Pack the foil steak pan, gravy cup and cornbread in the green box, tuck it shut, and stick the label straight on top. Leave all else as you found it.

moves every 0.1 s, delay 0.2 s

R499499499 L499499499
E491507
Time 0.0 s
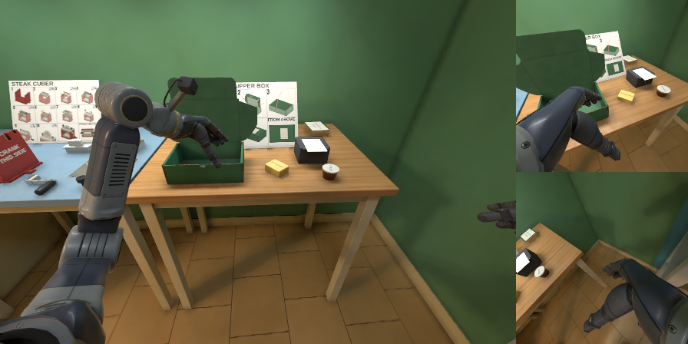C533 R606562314443565551581533548096t515488623i521606624m504606625r487607622l472604602e629580227 L477559368555583508500510400096t515512623i521394624m504394625r487393622l472396602e418587313 E515533

E469524
L500500499 E448541
E440547
R500500499 E454536
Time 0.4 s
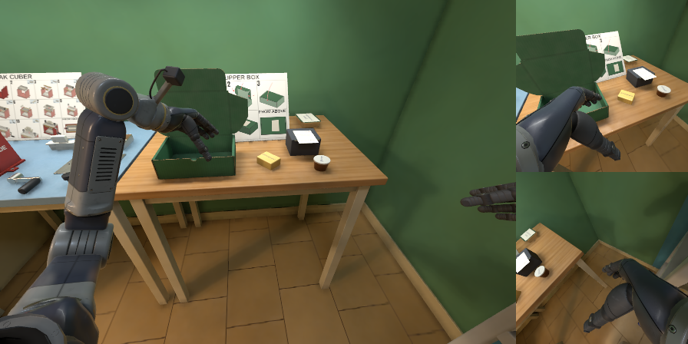C536 R600561322440565547578533554096t515488623i521606624m504606625r487607622l472604602e629579236 L467558367554583512508509401096t515512623i521394624m504394625r487393622l472396602e412586307 E511536

hold
hold
hold
hold
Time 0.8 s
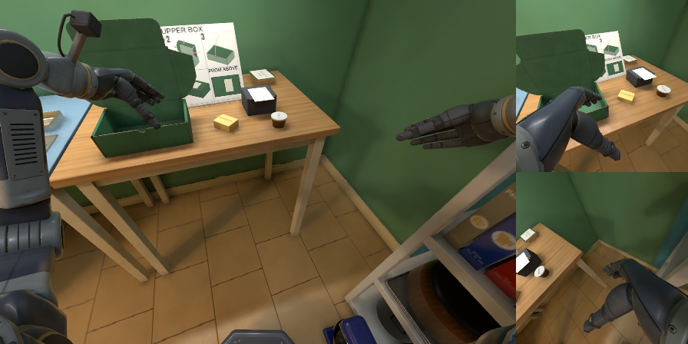C545 R580558340432565535566533567096t515488623i521606624m504606625r487607622l472604602e625576261 L441555359551583522526510404096t515512623i521394624m504394625r487393622l472396602e399583291 E500545

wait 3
R500497499 L500497499
R500492499e500493501 L500492499e500493500
R500486499e500487500 L500487499e500487500
R499482499e500482500 L499482498e500483500
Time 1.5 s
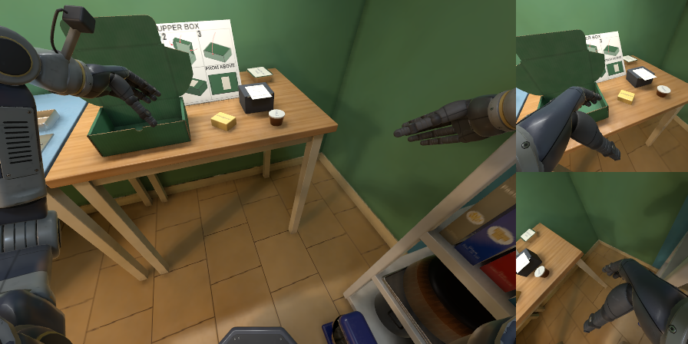C545 R580557341432565534566533568096t515488623i521606624m504606625r487607622l472604602e625576262 L441554359551583522527509404096t515512623i521394624m504394625r487393622l472396602e398582290 E500545

R499478498e500479502 L499478498e501479501
R500474499e500476503 L500474499e501476502
R500475499e500477502 L500476499e500477502
R500480499e500481501 L500480499e500481500
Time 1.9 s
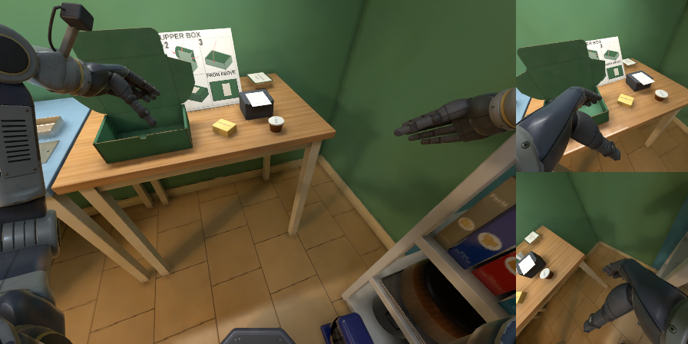C545 R579557341432565534566533568096t515488623i521606624m504606625r487607622l472604602e625576262 L440553359551583522527510404096t515512623i521394624m504394625r487393622l472396602e398583290 E500545

R500481499e499482500 L500481499e500482500
R499480499e500481500 L500480499e501480500
R499479499e500480500 L500479499e500480500
R500479499e500480501 L500479499e500480500
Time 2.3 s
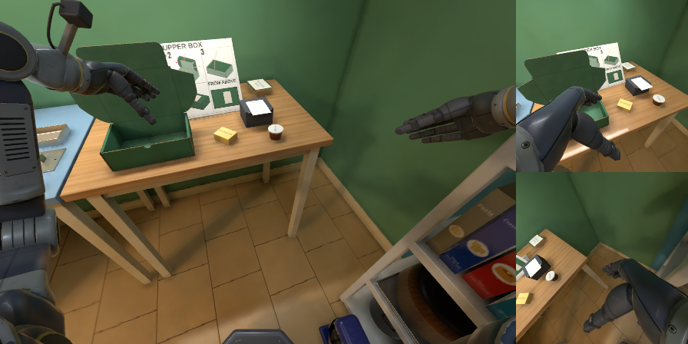C545 R580556341432565534566533568096t515488623i521606624m504606625r487607622l472604602e625575263 L441553359551583522527509404096t515512623i521394624m504394625r487393622l472396602e398582291 E500545

R500480499e500481501 L499480499e500481500
R500480499e500481501 L499480499e501481501
R500481499e500481500 L500481499e501482500
R500479498e500480501 L500479499e500480500
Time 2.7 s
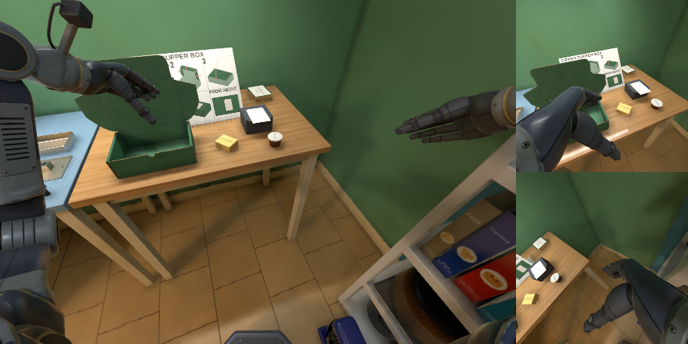C545 R580556341432565534566533568096t515488623i521606624m504606625r487607622l472604602e625575263 L441553359551583522527509404096t515512623i521394624m504394625r487393622l472396602e398582291 E500545

R500481498e500482501 L500481498e500481500
R499482499e500483501 L499482498e500483500
R499483499e500483501 L499483499e501484500
R499481499e500482501 L500481499e501482500
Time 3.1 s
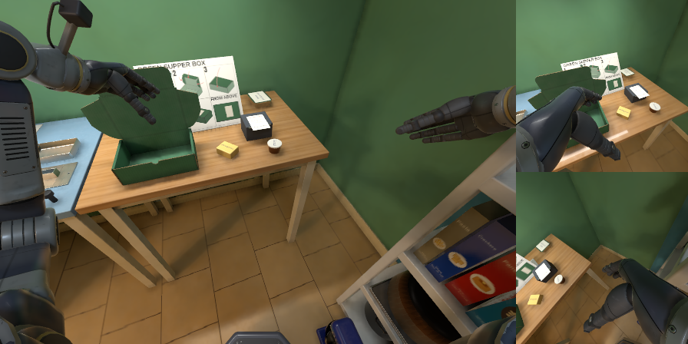C545 R580556341432565534566533568096t515488623i521606624m504606625r487607622l472604602e625575263 L441553359551583522527509404096t515512623i521394624m504394625r487393622l472396602e398582291 E500545

R500480499e500480501 L500480499e501480500
R500481499e500482500 L500481499e500482499
R500486498e499486498 L500486498e500486498
R500492498e499491499 L500492498e500492498
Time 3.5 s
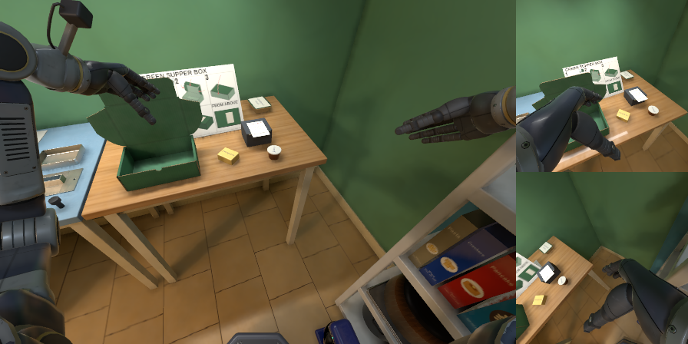C545 R580556341432565534566533568096t515488623i521606624m504606625r487607622l472604602e625575263 L441553359551583522526510404096t515512623i521394624m504394625r487393622l472396602e398582290 E500545

R500497499 Le501498500
hold
hold
hold
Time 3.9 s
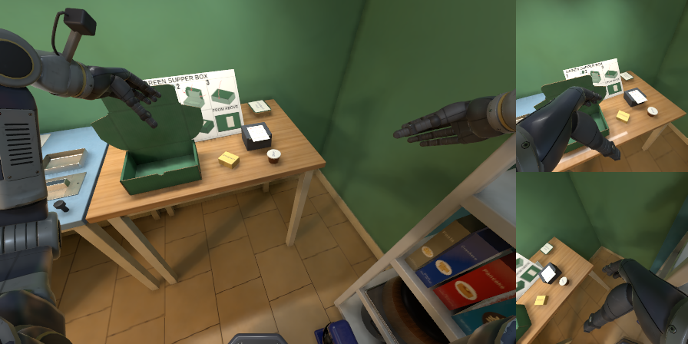C545 R580558341432565534566533567096t515488623i521606624m504606625r487607622l472604602e625576262 L441555359551583522526510404096t515512623i521394624m504394625r487393622l472396602e398583290 E500545

hold
Lt502499500i500498499
Lt521490502i503489495m500493499r500498500
Lt548456496i507477487m501479495r498488496l497497498
Lt554424477i511464474m501461484r494476489l491493495
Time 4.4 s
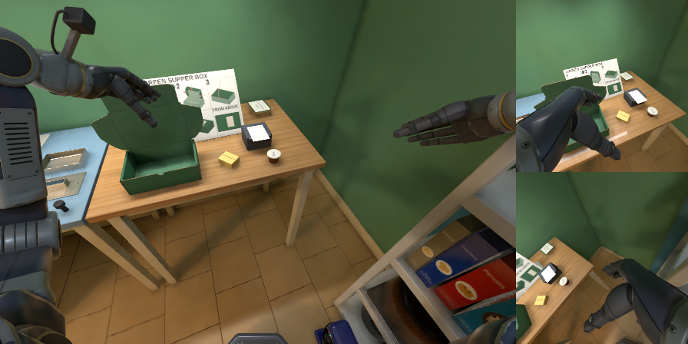C545 R580558341432565534566533568096t515488623i521606624m504606625r487607622l472604602e625576262 L441554359551583522527510404096t517511623i521394624m504394625r487393622l472396602e398583290 E500545

Lt532415463i510468473m501464480r491468478l486486488
Lt507441468m501473479r492476481l483483482
Lt494471483i503492490m501486486r495484485l487487485
Lt494490494r498492491
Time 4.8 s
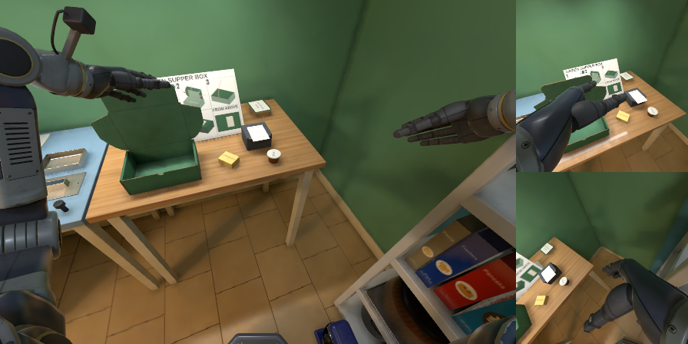C545 R580558341432565534566533568096t515488623i521606624m504606625r487607622l472604602e625576262 L441555359551583522527509404060t576431598i532358599m505353608r480364606l461386595e398583290 E500545

Ll497496494
Rt502501500i500502499 Lt499498498
Rt522510502i503511495m500507499r500502499 Lt500499499
Rt548544496i506522488m501519495r498513495l497503498
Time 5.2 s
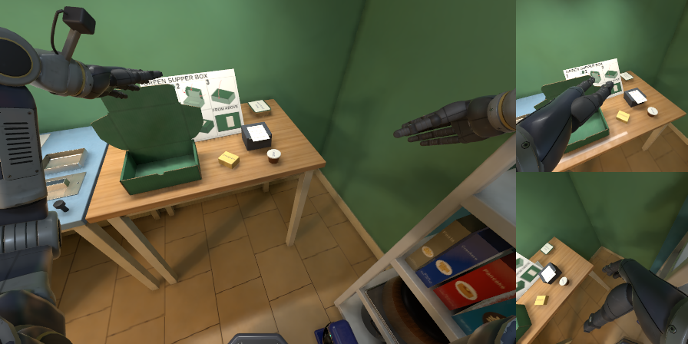C545 R580558341432565534566533568096t515488623i521606624m504606625r487607622l472604602e625576262 L441554359551583522527510404049t568413587i534355595m506343598r477353594l451377583e398583290 E500545

Rt554576477i511536475m501539483r494524488l490510492
Rt531585463i511532473m501538478r492530482l484516486
Rt507559468m501529478r492528477l484515485
Rt494529482i503508489l488509489
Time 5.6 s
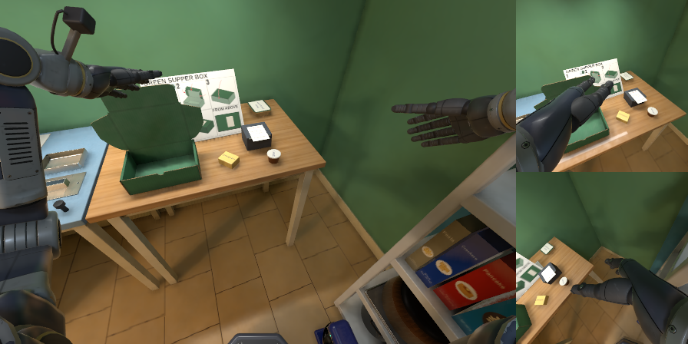C545 R580558341432565534566533568077t572543613i529632609m505637615r484625614l466609599e625576262 L441554359551583522527510404048t569412587i534355595m506343598r477352594l451376582e398583290 E500545

Rt495510494l494505493
Rl497504494
R496502500499500501500t499502499i499496504m500492509r501492509l500497503 L503501499499499499500i499505505m500506507r501507508l501505506
R486509502497501503500i499491509m500487514r501488513l502492508 L513506498496496497500i499510510m500512513r502512513l502509510
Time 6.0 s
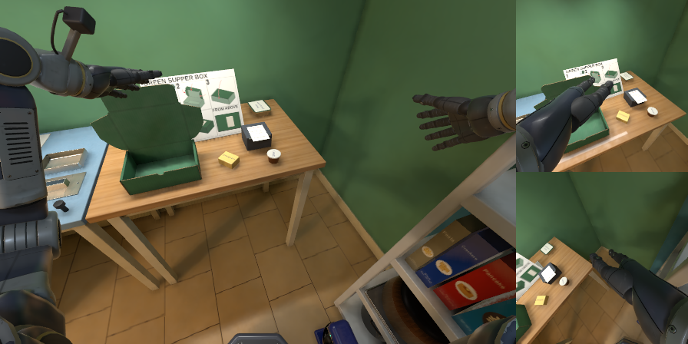C545 R580558341432565534566533568049t570586587i534644596m505657598r477647594l452622585e625576262 L441554359551583522527510404048t569412587i534355595m506343598r477352594l451376582e398583290 E500545

R476518505493503505500r501489511 L524512497493493494500r502511512
R467526509490504506500i499496503l501496503 L532516497491491492500i499505504m500506505r501506506l501504504
R461530511489505507500i500503497l500498502e489505524 L537519496490490491500i501494493m500493493r500501501l499495494
R458532510489505508500i500503496e488506524 L538519496490489491500t498498499i501496495m500495495r500503503l499496496e514502510
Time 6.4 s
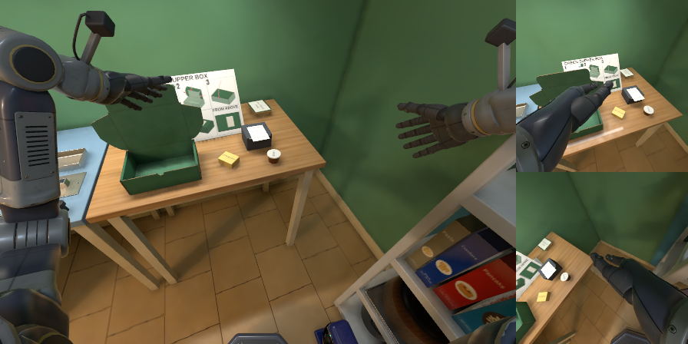C545 R572564343429563531566542563036t569588587i533633608m505645611r478636606l453615592e624577265 L448558358555581520534500406035t569412587i533367608m506358614r479364606l453387594e401584292 E500545

R457532509488505509500e485509524 L538518495489489491500t496497499i500499498m500500499r501507505l500499499e508496508
R457531509488505509500i501503497e482510525 L537518495489489491500t496497499i500503502m500505504r501509506l501502501e504492507
R459531510489505508500e481511524 L537518495490489491500t496497499r501508505e509495509
R461531510489504508500e480512522 L537519495490490491500t496498499m500500499r501510506e514499511
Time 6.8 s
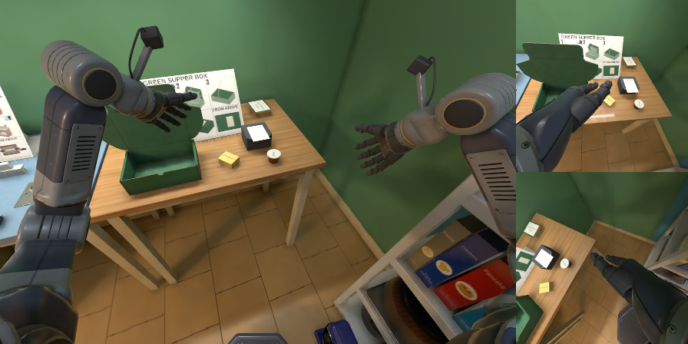C545 R553578347424559526563561548035t569588587i532632608m505644612r479635607l453613593e618580276 L466567357563576517548480415032t566410586i532368608m506359615r479369611l454386594e407585296 E500545

R465527508490504507500i500503497 L538519496489490491500t497498499i500498497r501509505e515497511
R475519506493503505500i501507493r500498502 L538518496489489490500t497498499i500497496m500497496r501507504l499497497e518500511
R484511503496502503500t498501500i501506494m500499501r500497503 L537518495489489490500t498499499i500495495m500495495r501506503l499497496e524505511
R493504500t498501499i500504496m500497502r501496503l501499501 L537519494489489491500t507505502i500496496m500495495r498484489l499498498e527509510
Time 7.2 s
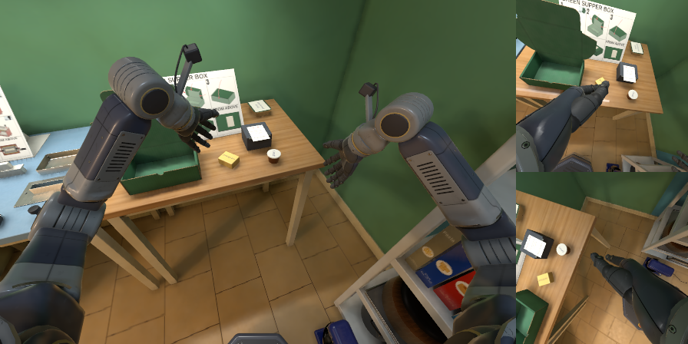C545 R537591351419554522558574534036t569588587i533633607m505644612r479635607l453613593e610585285 L483575355570570516557460428025t562407585i532371611m506364619r481381617l455389596e412583300 E500545

Rt498502499i500499500m500496503r501496503l501498502 L538519495490489491500e527511508
Rt497503499m500496503r501496503l501498502 L538519495490489491500i501496496m500495495r498485490l499498498
Rt502499501i500497502m500502498r499504497l499501499 L537518495489490491500i501496496
Ri500499500l499502498 L536518495489490491500
